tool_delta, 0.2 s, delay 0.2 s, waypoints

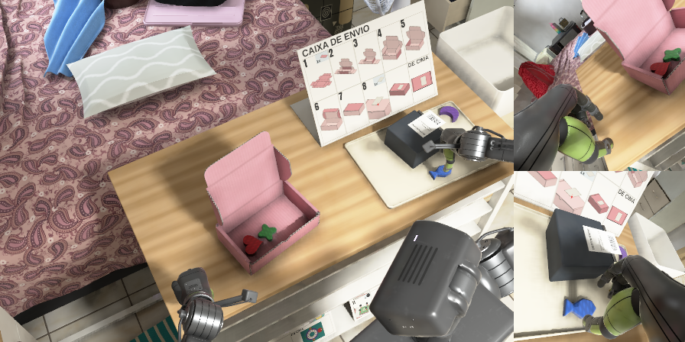R 444 1275 936, 1 100 2, 3 -2 100, 30, tips 16 15 124, 15 77 125, 6 43 74, -10 40 66, -22 39 59. L -188 1212 527, -5 99 13, 34 14 -93, 18, tips 15 -24 124, 15 -70 126, 7 -43 74, -10 -40 66, -21 -40 59. Base. Camera 1347, -4 81 58, 100 5 0

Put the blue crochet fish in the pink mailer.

R502497550499500494499t499500500i499501500m500500501r500500501l500500501 L500500500499501502499t500500500i500500500m500499500r500499500l501500499 B500500500
